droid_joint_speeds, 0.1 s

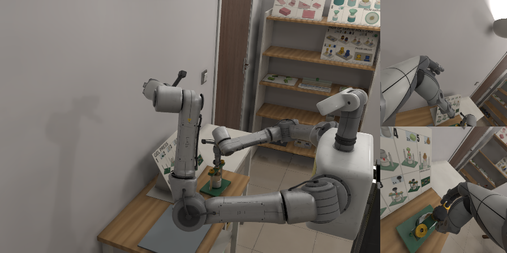R joints 39 58 -52 99 35 -101 117, 637 -460 181, -1 0 -100, 26 -96 0, 53, tips 13 16 134, 26 86 136, 6 85 136, -11 44 71. L joints 71 35 3 105 74 -87 73, 652 109 767, -4 -89 -45, -98 13 -16, 104, tips 9 10 133, 25 -112 135, 7 -113 135, -11 -113 131. Torso joints 856. Base. Camera 101 1242 1252, 34 -83 -44, -92 -39 3

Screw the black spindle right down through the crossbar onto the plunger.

[-0.14, 0.23, 0.17, 0.38, 0.02, 0.08, -0.02, 0.48, 0.000, 0.000, 0.000, 0.000, 0.000, 0.000, 0.000, 0.022, 0.000, 0.000, 0.000, 0.000, 0.00, 0.00, 0.00, 0.01, 0.00, 0.00, 0.01, 0.00, 0.000, 0.000, 0.000, 0.000, 0.000, 0.000, 0.000, 0.000, 0.000, 0.000, 0.000, 0.000, 0.000, 0.000, 0.000, 0.00]
